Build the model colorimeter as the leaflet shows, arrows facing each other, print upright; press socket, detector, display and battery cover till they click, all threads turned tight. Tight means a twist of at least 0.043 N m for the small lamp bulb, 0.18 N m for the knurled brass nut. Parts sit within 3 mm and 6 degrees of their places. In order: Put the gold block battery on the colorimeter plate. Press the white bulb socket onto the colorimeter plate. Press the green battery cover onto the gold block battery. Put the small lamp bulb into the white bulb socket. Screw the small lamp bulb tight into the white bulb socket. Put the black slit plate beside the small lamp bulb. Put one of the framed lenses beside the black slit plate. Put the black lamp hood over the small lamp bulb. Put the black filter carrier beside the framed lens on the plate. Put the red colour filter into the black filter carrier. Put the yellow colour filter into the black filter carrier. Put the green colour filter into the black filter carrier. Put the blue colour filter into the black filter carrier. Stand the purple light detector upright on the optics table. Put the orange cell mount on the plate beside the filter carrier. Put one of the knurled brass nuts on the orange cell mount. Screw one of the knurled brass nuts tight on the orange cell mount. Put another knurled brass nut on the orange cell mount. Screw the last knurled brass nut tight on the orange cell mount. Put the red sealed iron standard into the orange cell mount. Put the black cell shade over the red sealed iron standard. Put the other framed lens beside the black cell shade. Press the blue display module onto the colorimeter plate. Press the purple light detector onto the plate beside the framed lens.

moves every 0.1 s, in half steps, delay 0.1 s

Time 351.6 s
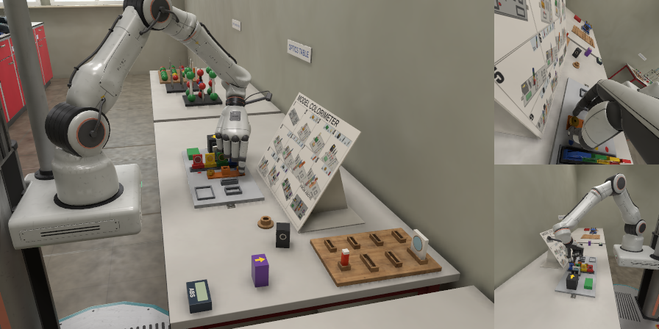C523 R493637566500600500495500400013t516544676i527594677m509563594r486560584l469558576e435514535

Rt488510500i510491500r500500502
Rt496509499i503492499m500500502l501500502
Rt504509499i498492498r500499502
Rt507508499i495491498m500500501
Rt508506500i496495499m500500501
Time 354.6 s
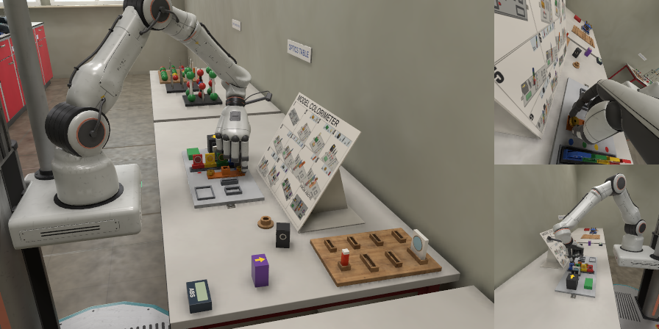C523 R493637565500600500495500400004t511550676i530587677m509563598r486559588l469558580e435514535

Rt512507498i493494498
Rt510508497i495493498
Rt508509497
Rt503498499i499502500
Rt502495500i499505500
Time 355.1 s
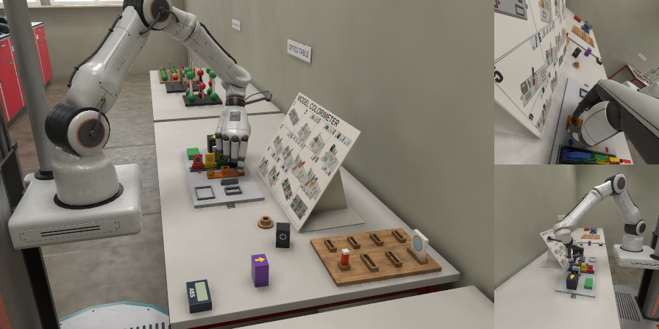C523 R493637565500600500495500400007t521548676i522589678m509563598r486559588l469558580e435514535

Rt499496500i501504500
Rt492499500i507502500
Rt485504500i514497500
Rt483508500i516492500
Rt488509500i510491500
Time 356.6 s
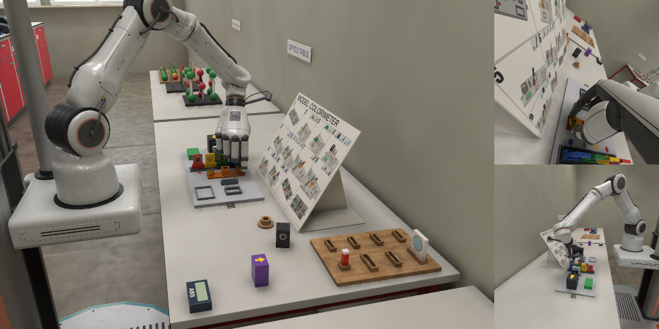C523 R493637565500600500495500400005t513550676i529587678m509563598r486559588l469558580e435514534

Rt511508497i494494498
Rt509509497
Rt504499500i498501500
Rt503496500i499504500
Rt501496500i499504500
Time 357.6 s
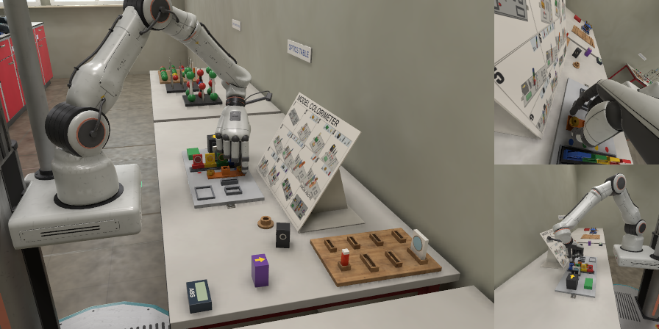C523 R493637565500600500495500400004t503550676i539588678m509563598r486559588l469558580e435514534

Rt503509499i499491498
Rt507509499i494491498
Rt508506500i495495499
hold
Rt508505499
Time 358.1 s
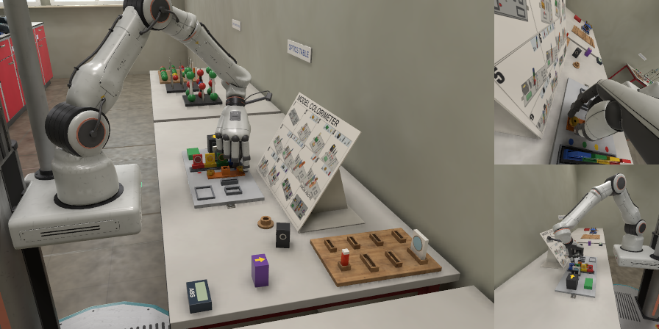C523 R493637566500600500495500400000t504555676i536582677m509563598r486559588l469558580e435514534

Ri497496498
Rt509505499
Ri496496498
Ri496496498
Rt508506498
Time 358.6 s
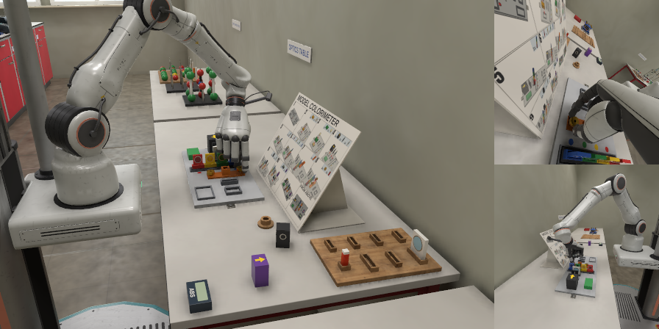C523 R493637566500600500495500400001t508552676i533585677m509563598r486559588l469558580e435514534

Ri497495498
Rt505508498i498494498
Rt502505499i500497499
Rt499499499i502502499
Rt498497500i503505500
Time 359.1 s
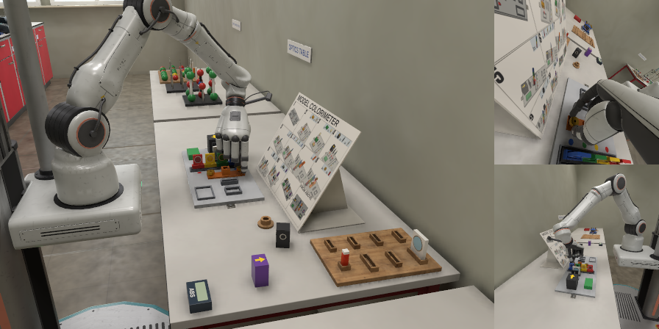C523 R493637565500600500495500400003t509550676i532586677m509563598r486559588l469558580e435514534

Rt500496500i500505500
Rt505496500i495505501
Rt509496500i491504500
Rt510497500i491503500
Rt499500500i501499500
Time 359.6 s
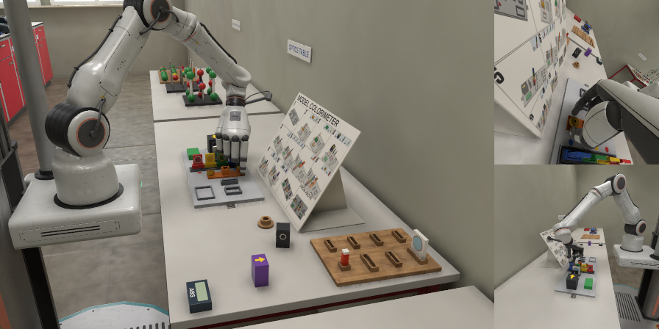C523 R493637565500600500495500400013t515545676i526594677m509563598r486559588l469558580e435514534

Rt503498501i498498501m500499505r500500503l500499502
Rt504497501i496498501m500499507r500498505l500500502
Rt506495500i496501500r500498505l500500502
R498500496i498501500r500499502l501499502
R496502494r500500501l501499501
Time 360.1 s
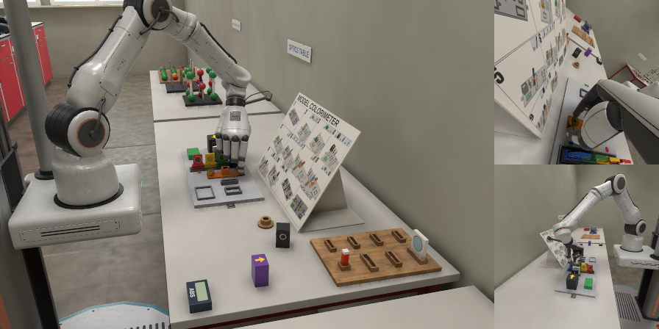C523 R493637565500600500495500400016t521540676i522593678m509562605r486557593l469558582e435514534

R496502492l501499501
Rl501499501
Rt500500501
Rl500499501
Ri500498500
Rt500506500i500494500
Ri500494500
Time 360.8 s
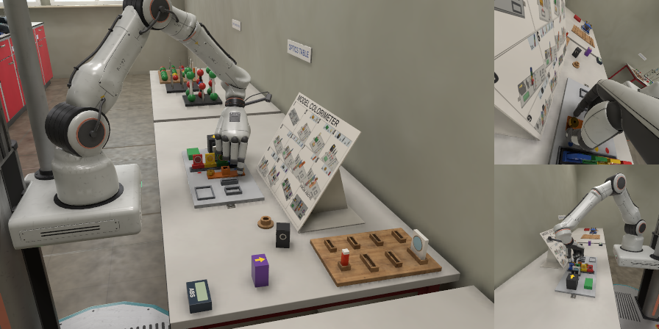C523 R493638565500600500495500400017t522539677i522593678m509562605r486557594l469555584e435514534

Rt500506500i501493500
Rt499500500i501494500
Rt500502499i500497499
Rt500506498i500495498m500500498r500500498l501501499
Rt501509497i501492497m500499495r500500496l501501496
Rr500500496
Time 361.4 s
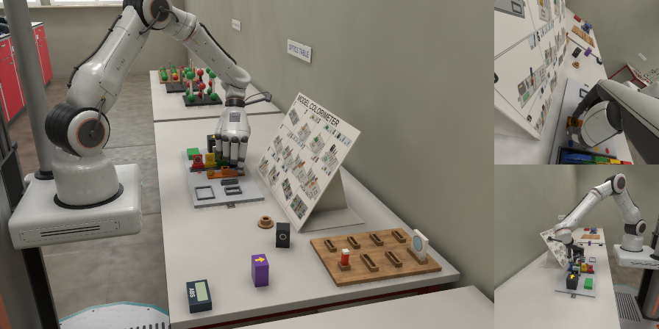C523 R493638565500600500495500400009t522544677i522586678m509562604r486557593l470556584e435514534

Rm500500495r500500496l501501496
Rt500508499m500500495r500500496l501501497
Rm500500496r500501496l501501497
Rm500500496r500501496l500501497
Rt501508498m500500496r500501496l500501497
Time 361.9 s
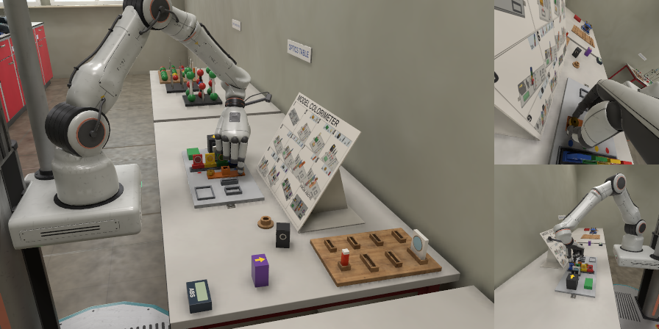C523 R493638565500600500495500400008t521545677i522586678m509562597r486557587l470557578e435514534

Rm500500496r500501496l500501497
Rm500500496r499501496l500501497
hold
Rm500501497r499502498l500501498
hold
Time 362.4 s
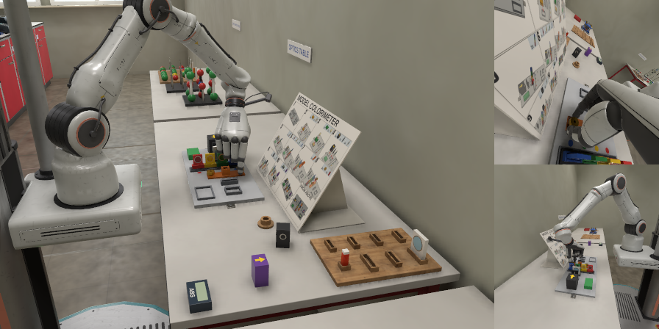C523 R493638565500600500495500400008t522545677i522586678m510562590r486559580l469559573e435514534

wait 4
Rt501506499i501494499m500500501r500500501l500500501
Rt500497500i500503500m500500503r500499502l500499502
Rt499495500i501505500m500499504r500499503l501499503
Rt494497500i506503500m500499504r500499503
Rt488501500i512499500m500500503r500500503l501500502
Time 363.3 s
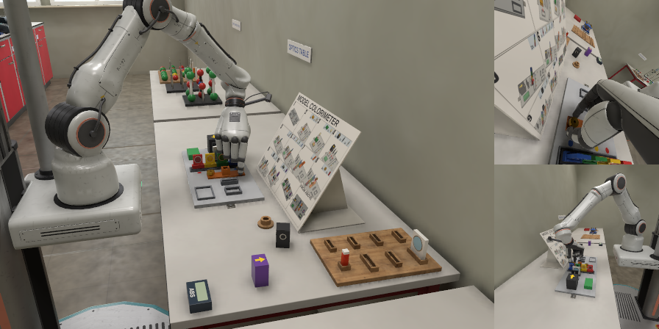C523 R493638565500600500495500400014t521541677i523590678m510562592r486559582l469559575e435514534

Rt484507500i515493500m500500503r500500503l500500502
Rt487509500i512492500
Rt495509499i504492499m500500502r500500502l501499502
Rt503509499i497492498
Rt507509499i494491498m500500501
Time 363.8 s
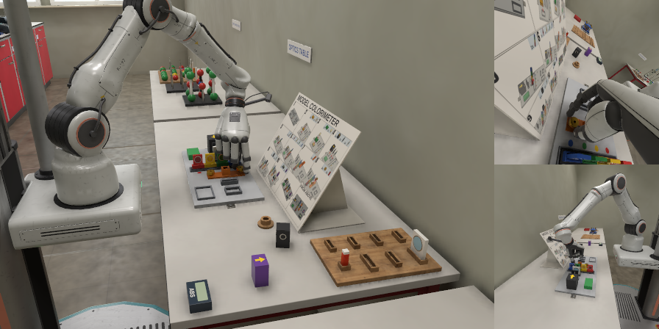C523 R493638565500600500495500400000t503551676i540581678m510562596r486559586l469558578e435514534

Rt508506500m500500501r500499501
Rt508505500i497495499
Rt508504499i496496498
Rt510504499i495496498m500500501l500500501
Rt511504499i494496498r500500501
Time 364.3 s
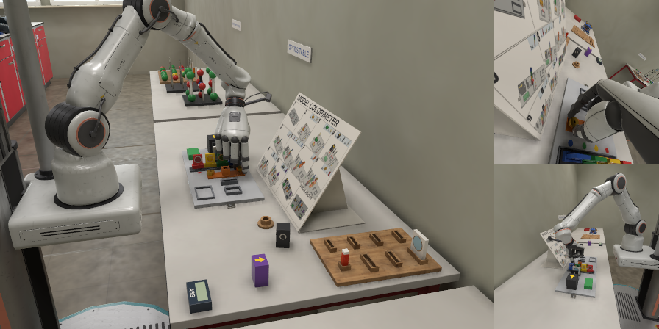C523 R493638565500600500495500400000t507551677i535581678m510562597r486558587l469558578e435514534

Rt512504499i493496498
Rt513506498i493495497
Rt513507498i494494497
Ri496492497
Rt504500500i497500500
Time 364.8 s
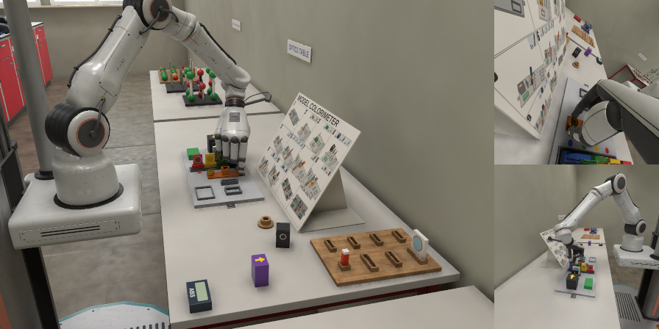C523 R493638565500600500495500400008t519545677i524586678m510562598r486558588l469558579e435514534

Rt502497500i499503500
Rt501496500i499505500
Rt498497500i503503500
Rt490500500i509500500
Rt485505500i515495500
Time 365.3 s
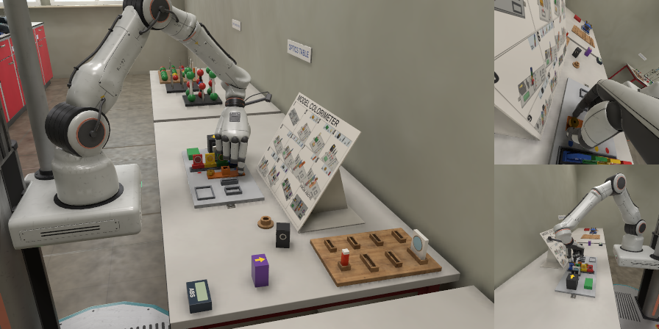C523 R493638565500600500495500400014t517541677i527590678m510562598r486558588l469558579e435514534

Rt485509500i514492500
Rt492509499i508492499
Rt500509499i500492499
Rt506509499i495491498
Rt507508499i494491498
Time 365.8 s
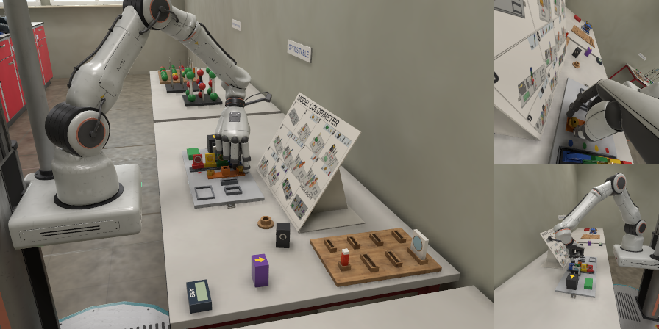C523 R493638565500600500495500400000t504552677i539579678m510562598r486558588l469558579e435514534

Rt508505500i496495499
Rt508504499i496496498
Rt510503499i496496498
Rt511504499i495496498
Rt512504499i494496498
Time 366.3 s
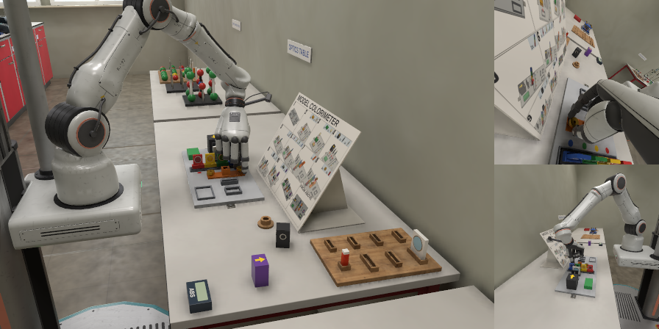C523 R493638565500600500495500400002t509549677i534582678m510562598r486558588l469558579e435514534

Rt512505498i493495497
Rt512507498i493494497
Rt511508498i495493498
Ri497492498
Rt503499499i498502499
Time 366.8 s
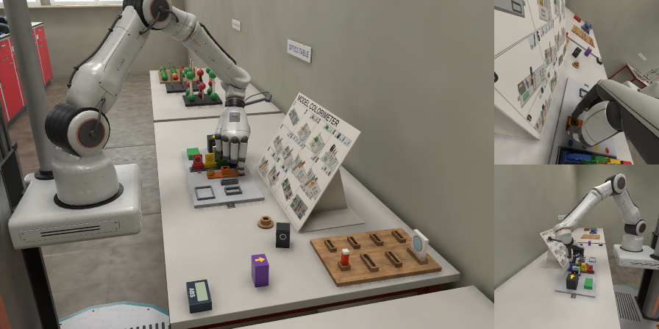C523 R493638565500600500495500400009t520545677i524586679m510562598r486558588l469558579e435514534

Rt501496499i499504499
Rt499496500i501504500
Rt493498500i507502500
Rt486503500i513497500
Rt484508500i515493500
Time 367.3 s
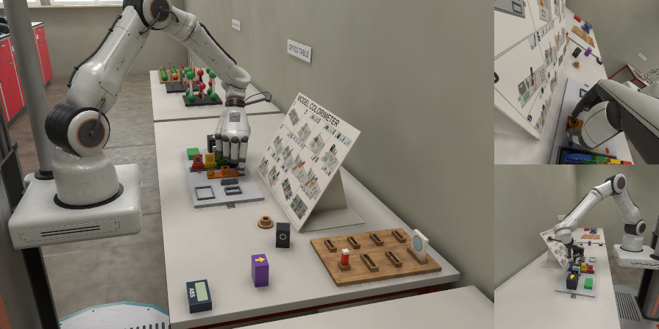C523 R493638565500600500495500400013t513541677i530590678m510562598r486558588l469558579e435514534

Rt489509500i510492500
Rt497509500i503492500
Rt504509499i497491498
Rt508509499i495491498
Rt508505500i496495499
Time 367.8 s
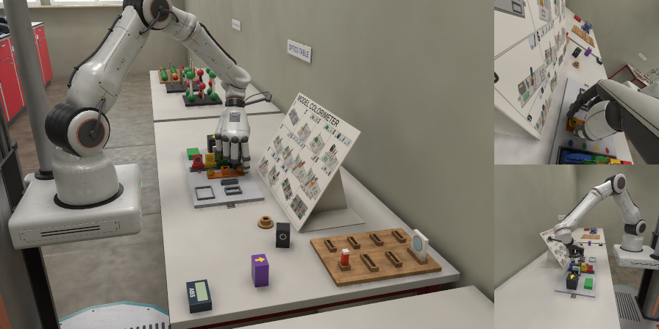C523 R493638565500600500495500400000t505552677i538578678m510562598r486558588l469558579e435514534

Rt508504500i496496499
Rt509504499i496496498
Rt510504499i495496498
Rt511504498i494496497
Rt512505498i493496497
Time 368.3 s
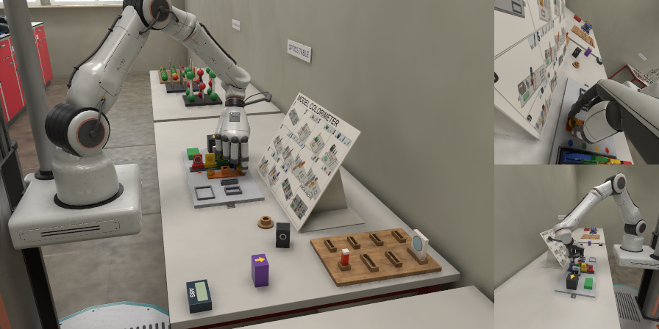C523 R493638565500600500495500400002t509549677i534582679m510562598r486558588l469558579e435514534

Rt512506498i493495497
Rt512507498i494494498
Ri496492498
Rt504500500i497501500
Rt502497500i499503500
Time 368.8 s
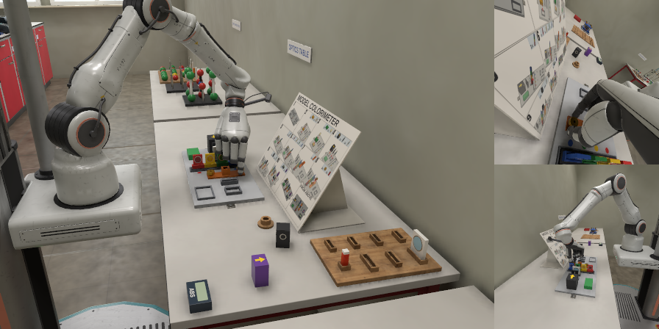C523 R493638565500600500495500400009t520545677i523587678m510562598r486558588l469558579e435514534

Rt501496500i500504500
Rt496497500i504503500
Rt489501500i511499500
Rt484506500i515494500
Rt486509500i513492500
